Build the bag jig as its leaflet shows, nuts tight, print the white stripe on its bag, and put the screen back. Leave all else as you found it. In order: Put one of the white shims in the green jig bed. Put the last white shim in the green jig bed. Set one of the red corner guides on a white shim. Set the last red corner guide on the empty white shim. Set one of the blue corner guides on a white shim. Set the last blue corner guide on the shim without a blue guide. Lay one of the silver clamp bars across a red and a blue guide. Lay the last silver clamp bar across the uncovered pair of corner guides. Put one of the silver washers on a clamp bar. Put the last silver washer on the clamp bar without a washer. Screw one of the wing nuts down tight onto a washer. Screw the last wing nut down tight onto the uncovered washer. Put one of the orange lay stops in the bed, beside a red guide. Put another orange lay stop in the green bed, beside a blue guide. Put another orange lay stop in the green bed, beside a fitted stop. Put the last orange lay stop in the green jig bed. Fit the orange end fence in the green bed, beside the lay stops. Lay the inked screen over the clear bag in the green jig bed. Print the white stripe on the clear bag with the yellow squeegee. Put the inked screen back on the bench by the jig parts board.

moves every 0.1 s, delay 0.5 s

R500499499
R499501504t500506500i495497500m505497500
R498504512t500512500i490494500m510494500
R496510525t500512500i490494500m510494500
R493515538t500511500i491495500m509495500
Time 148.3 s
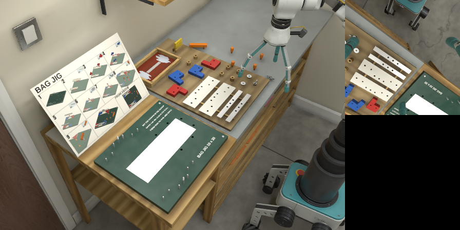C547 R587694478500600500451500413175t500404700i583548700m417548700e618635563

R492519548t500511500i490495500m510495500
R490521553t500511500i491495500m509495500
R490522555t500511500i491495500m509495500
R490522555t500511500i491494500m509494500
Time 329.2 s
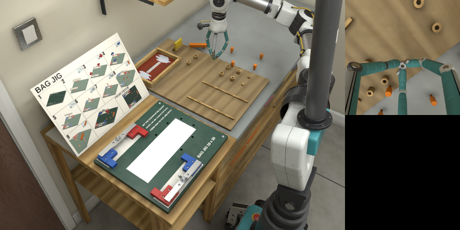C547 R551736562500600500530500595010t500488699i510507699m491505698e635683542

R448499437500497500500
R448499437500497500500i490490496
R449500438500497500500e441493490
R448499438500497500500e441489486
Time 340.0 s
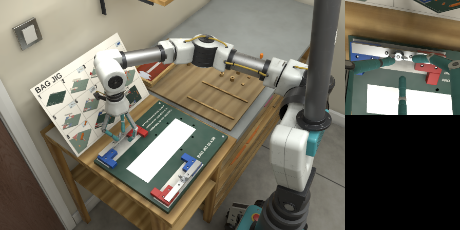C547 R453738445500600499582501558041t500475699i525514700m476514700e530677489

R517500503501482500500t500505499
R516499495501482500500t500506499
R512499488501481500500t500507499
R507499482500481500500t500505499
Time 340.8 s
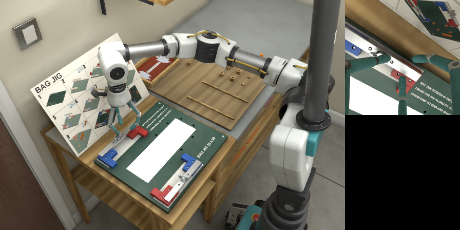C547 R456738454499600500550501586045t500470700i525514700m476514700e535677497

R484499496500488501500t500493502
Rt500494501
hold
R499499499500500500500t500498500
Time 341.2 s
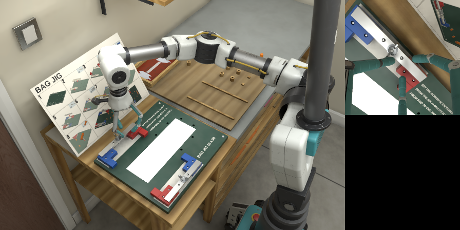C547 R456738449499600500532500595040t500478698i525514700m476514700e533677494

hold
hold
R500499499
Rt500503500i497498500m503498500
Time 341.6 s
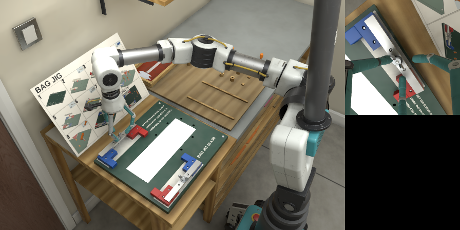C547 R451738447499600500516500599044t500471700i525514700m476514700e530677488

R500500498501498500500t500506500i495497500m505497500
R499500496501495500500i495497500
R499501495501492500500t500506500i495497500m505497500
R499501495500492500500t500507500i495497500m505497500
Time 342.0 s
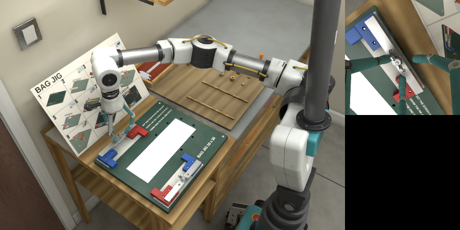C547 R451738447500600499516501599045t500470700i525514700m476514700e530677488

R500501495500493500500t500507500i495497500m505497500
R500501495500493500500t500507499i495497500m505497500
R500500495500494500500t500507499i495497500m501500500
R500500495500494500500t500507499i495497499
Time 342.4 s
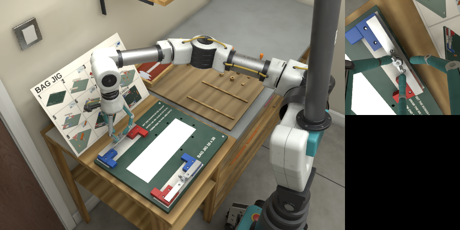C547 R450739446500600500511500599033t500475700i519511700m481511700e530677487

R500500496500495500500t500501500i495497500
R500500496500499501500t500499500i495498500
R500500497500516501500t500504499i496498498m506497498
R500499497500535500500t500511496i490493495m513492495
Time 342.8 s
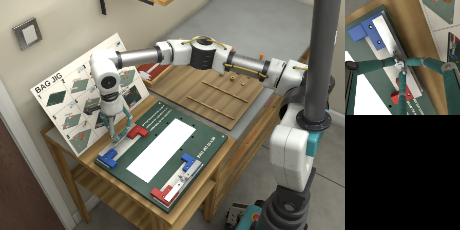C547 R450739445500600500502500600020t500482700i513507700m485508700e529677486

R501499498500550500500t500513496i486491493m516491494
R500499498500556500500
R500499499500557500500t500511496i485490493m513494495
R500499499499557500500t500512496i483488492m514493494
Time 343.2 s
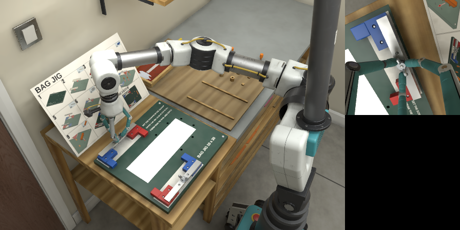C547 R450739444499600500499500600018t500483700i509506700m484509700e529677486

R500499499499557500500t500513495i481487491m516492493
R500498499499557500500t500513495i480486490m517491493
R500499499500558500500i479487490
R500499499500558500500t500511496i481489491m514492494
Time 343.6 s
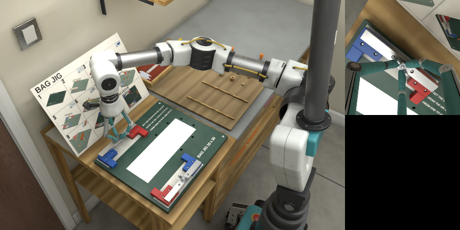C547 R450740444499600500553500585010t500488698i509507699m490505698e529677486

R500499499500558500500t500513495i478488490m515490493
R500499499500557500500
R500499500500557500500i476491490m513489494
R501499500500557500500i473493490e500505499
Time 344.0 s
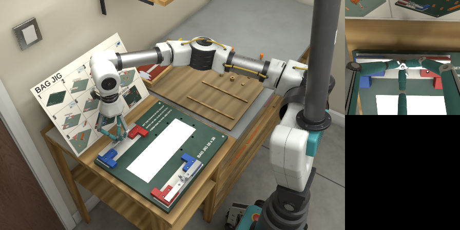C547 R450740444499600499597501525010t500489698i510507699m491506698e529677486

R501499500499558500500i474491490m514490493
R502499500499558500500
R503499499499558500500
R503499499499558500500
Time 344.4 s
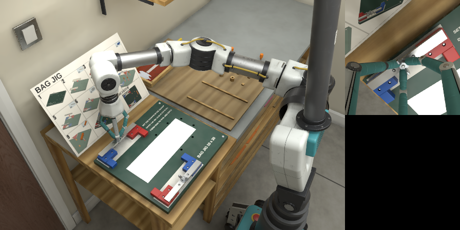C547 R450740444499600500591501459011t500489698i514503700m492506697e529677486

R504498498499558500500
R504498498499557500500
R504498496499557500500
R505498496499554500500
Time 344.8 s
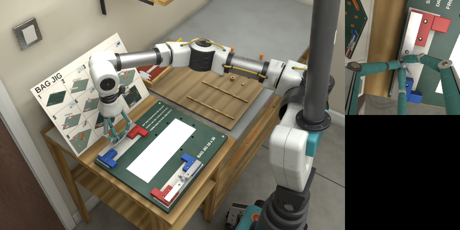C547 R449740444499600500545500411009t500491697i516497699m493504697e529678486

R505498495499538500500
R504498494499520500500
hold
hold
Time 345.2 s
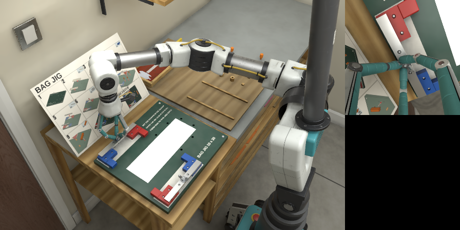C547 R449740445499600500478500402006t500493696i511492697m495505696e529678486

R504498493500500500500
R504497493500498500500t500507498i483501495m509492496
R504497493500486500500t500502499i494500499m503497499
R504496493500475500500t500499500i501500500m499500500
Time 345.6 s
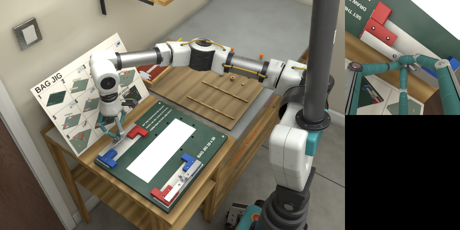C547 R449740446499600500447499415006t500493696i511492697m495505696e529678486

R504496493500476500500t500499500i501501500m499501500
R504497494500485500500t500498500i501502500m499501500
Rt500498500i501502500m499502500
R503496496t500494500i505507500m495504500
R504488497t500490501i508512501m492504501
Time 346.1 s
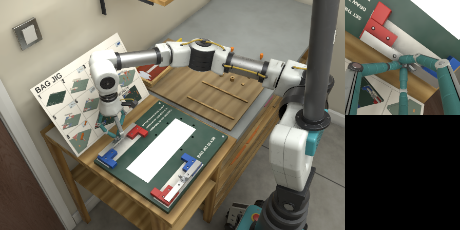C547 R449740445499600500453499412007t500492697i512492697m494505697e529678486

R506479499t500488502i506517502m493503502
R519476511500499500500t500490502i501511502m495501502
R534479524t500494501i498505501
R549488539500498500500t500501500
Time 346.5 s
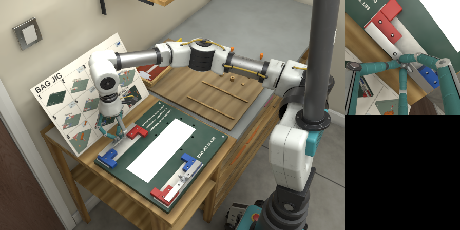C547 R449740445499600500469499405012t500489697i514492697m492506697e529678486

R557495546500498500500t500504500i499500500m499500500
R562499549500497499500t500505500
R563499550
R563499550500498499500e556499555
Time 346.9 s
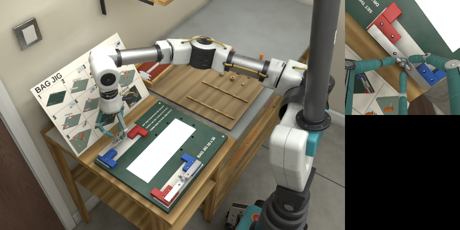C547 R453734446499600500470500405031t500475699i520510700m484510699e532675492

R562499550500498499500e560497551
R563499549500498499500
R563500549500498499500
R562500550500498499500
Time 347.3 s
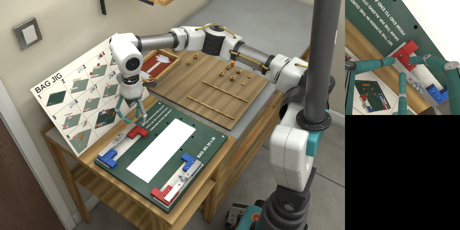C547 R472732462498600500472499404029t500479699i518510700m482510699e548677514

R562499550500498499500
R562499549500498498500
R562499549500498499500
R562500549501497499500
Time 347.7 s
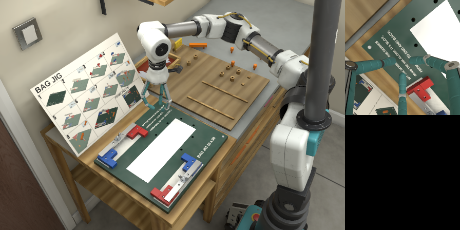C547 R493732480498600500474499403028t500479700i518510700m482510699e570677531

R562499550e580504511
R563499550501498499500e580503505
R562499550500498499500e579502499
R562499549500498499500
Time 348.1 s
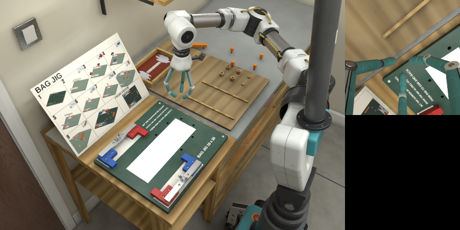C547 R515732498498600499476499403028t500479700i518510700m482510699e595679541

R562499549500498499500
R562499549500498499500
R562499550501498499500
R562500550501498500500
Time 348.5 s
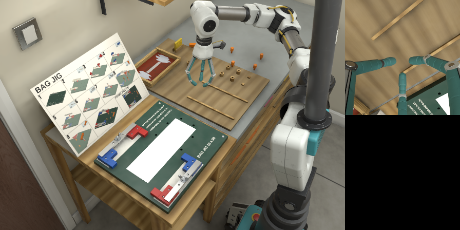C547 R536732515498600500479500402028t500479700i518510700m482510699e622680544

R562499549501498500500
R562499549500498500500
R562499549500498499500
R562499550501498499500
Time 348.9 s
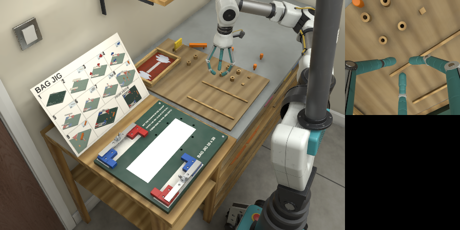C547 R558733533499600499481499402028t500479700i518510700m482510699e647682539

R562499550501498499500
R561499549501498500500e527501481
R557500546501498500500e520502485
R545505535
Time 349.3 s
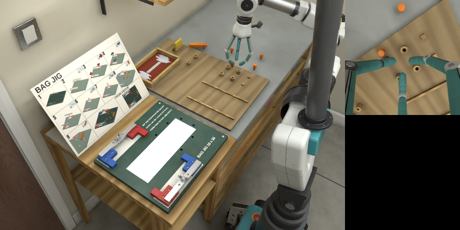C547 R579733550499600499484499401028t500479700i518510700m482510699e666682531

R530510523
R515509510
hold
hold
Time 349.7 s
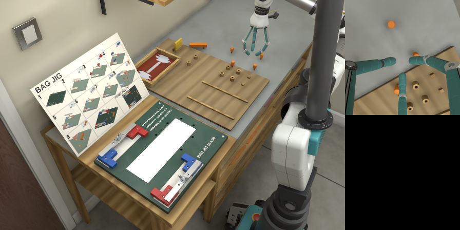C547 R598733566499600499486499401028t500479700i518510700m482510699e675681525

hold
R500499499
hold
R500503499500499500500t500502499i497499499m502499499
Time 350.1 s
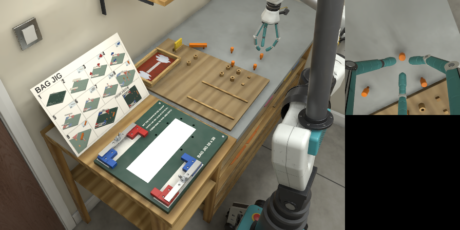C547 R610736576499600499487499401028t500479700i518510700m482510699e679681521

R500510498500499499500t500508498i490495497m509495498
R500516498t500502500i497499500m502499500
R500519498500499499500t500506499i492495498m508495498
R500518499t500496502i505503502m495503502
R500515499t500496501
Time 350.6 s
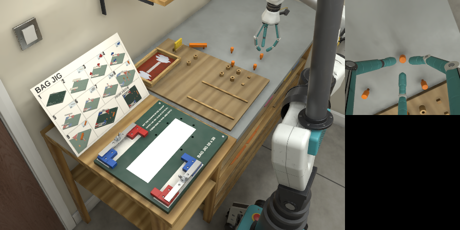C547 R611736577499600500487500401028t500479699i518510699m482510699e680681521

R500510499
R500505498t500499500m498501500
hold
hold
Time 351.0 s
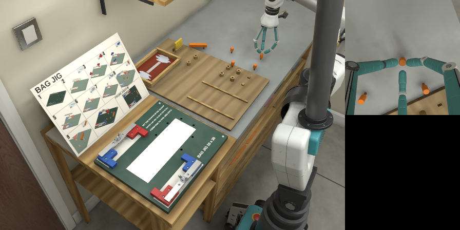C547 R611742577500600500488500401013t500486698i510506698m489506698e680681521

hold
Rt500503500i497498500m502499500
Rt500505500i495497500m504498500
Rt500505500
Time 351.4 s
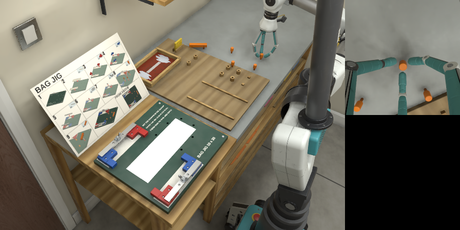C547 R611746577500600500489500401026t500480700i517510700m483510700e680681521

Rt500505500i495497500m504498500
Rt500505500i495497500m504498500
Rt500505500i495497500m504498500
Rt500503499i496498498m504498499
Rt500507497i490494495m509494496
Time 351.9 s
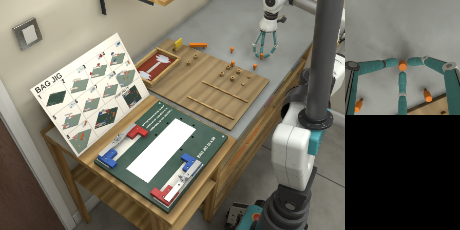C547 R611746577500600500489500401018t500485700i513508700m486508699e680681521

Rt500511495i486491493m514491494
hold
R501497499m514492494
R501490499
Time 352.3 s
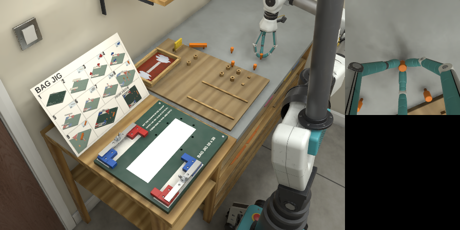C547 R611746577500600500489500401013t500488700i511506701m488507700e680681521

R500482499
R500475498
R500472498
R500472498
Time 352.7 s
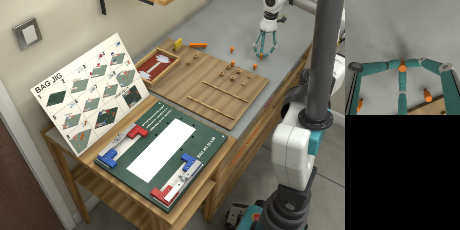C547 R611746577500600500489500401011t500489699i510506699m488507699e680681521

R499471498e493503506
R494469493
R486469486500499500500
R472477471500498500500
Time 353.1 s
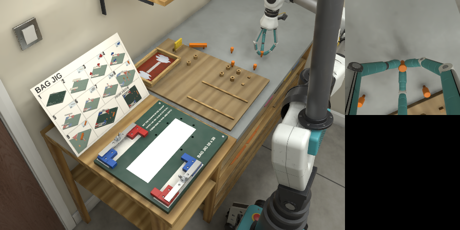C547 R611742577500600500489500401011t500489699i510506699m489507699e680681521

R459486458500497500500
R449495449500497499500
R446498446500497500500
R445499444500497500500
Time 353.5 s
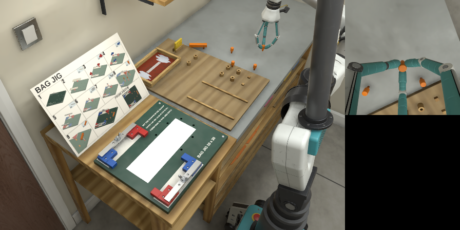C547 R610731576500600500489500401011t500489699i510506699m489507699e678681523

R445499444499496500500
R445498444499496500500
R445499445499497500500
R445499445499497501500e451500522
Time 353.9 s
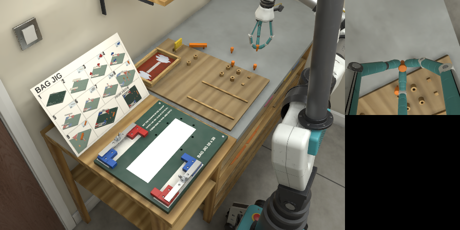C547 R598726565500600500491500400011t500489699i510506699m489507699e674681526

R446499445499497501500e447499520
R445498445500496501500i486493494e442497518
R446498444500496500500e436498516
R445498444500496500500e433498513
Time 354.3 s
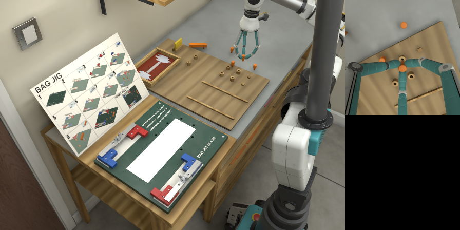C547 R577727544501600500496500400011t500489699i510506699m489507699e658681535

R446499444499497500500
R445499445499497500500
R446499445499497501500e429491497
R446499445500497501500e432486493
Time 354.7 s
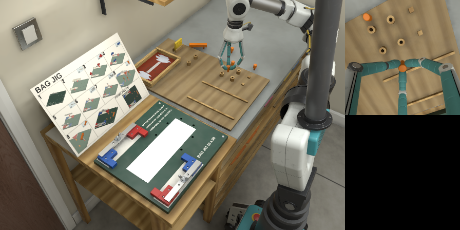C547 R558727525500600500500500400011t500489699i509506699m489507699e637681542

R446499445500497501500e431485487
R446499445500496500500e430490483
R445499445
R445499445500496501500t500509497i487492495m515493494
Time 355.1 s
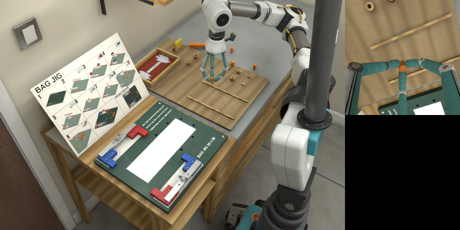C547 R539727506501600500504500400011t500489699i509506699m488507699e610679544

R446499444500497501500
R446499445500496501500
R446499446500497501500
R449503448500497501500
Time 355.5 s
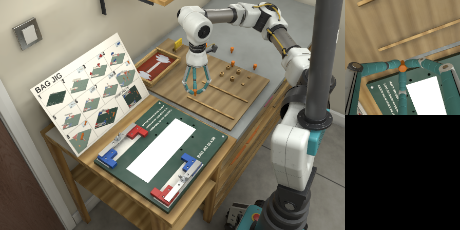C547 R520727488501600500508500400011t500489699i509506699m488507699e584674538

R455508453499497501500
R469518467
R483527482
R494530493
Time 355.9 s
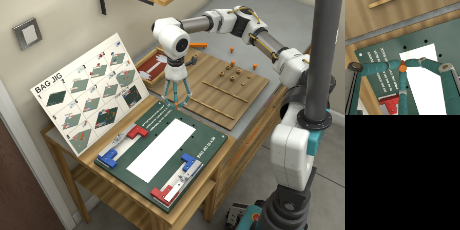C547 R501727469502600500512500401011t500489699i510506699m489507699e561672525

R499527498
R501517499
R501508499
hold
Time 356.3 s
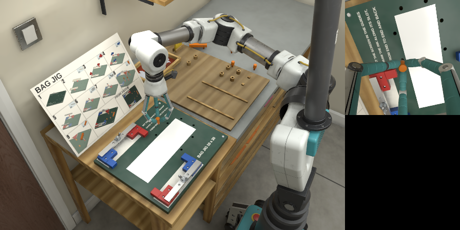C547 R486731454502600500515499401011t500489699i510506699m489507699e549674514

hold
hold
hold
R501501500501500501500
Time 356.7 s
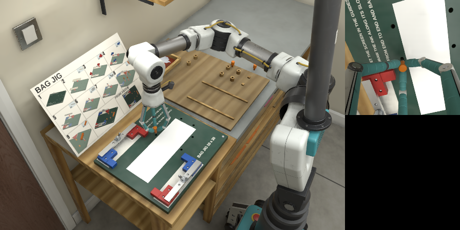C547 R485739454501600499515499401011t500489699i510506699m489507699e549678515

R502503501
R502505501
R501505500i486493494m514491493
R500506499
R500506499
hold
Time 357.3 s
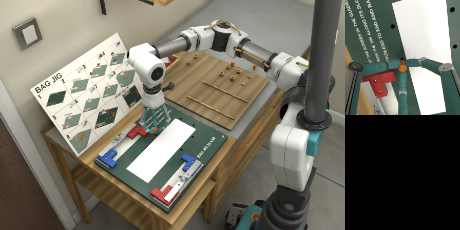C547 R485740454500600500515500401011t500489699i510506699m489507699e549679515

R501502499t500505499i491495497m511495497
Rt500506498i490494496m512494496
Rt500508497i488493495m514493495
Rt500509497i487493495m515493494
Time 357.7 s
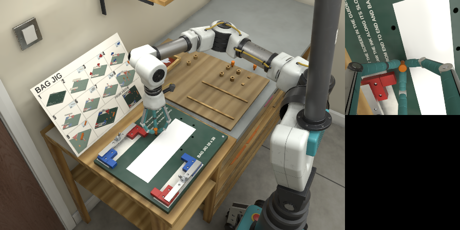C547 R485742454500600500515500401011t500489699i509506699m489507699e549680516

R500501499
R500505499i487492495
R500509499
R500513499
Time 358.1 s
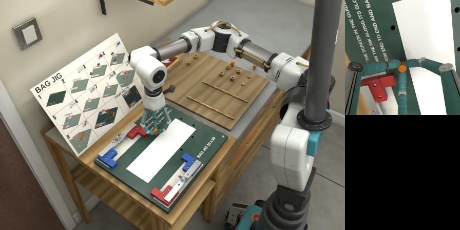C547 R486743454500600500515500401011t500489699i509506699m488507698e549680516

R500515500
R500512500
hold
hold
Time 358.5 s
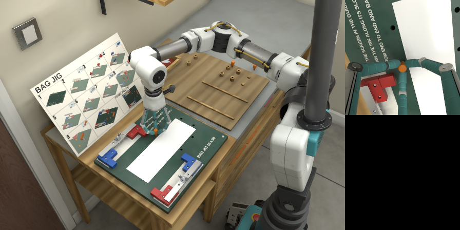C547 R486744454500600500515500401011t500489699i509506699m489507698e549681516

R501502500t500504499i493496498m507496498
R501498500t500500501i500500501m500500501
Rt500499500i501501500m499500500
R500498499t500498500i501501500m499500500
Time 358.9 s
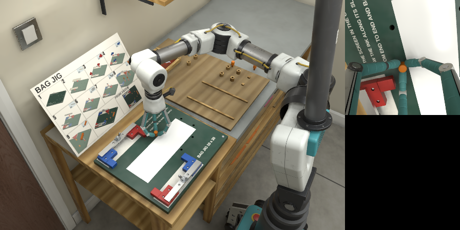C547 R485746454500600500515500401010t500489699i510505699m489507698e549682516

Rt500498499i502501499m499500499
R500496499t500497500m499501500
R501489499t500496500i503501500m497502500
R501480499t500497500m498501500
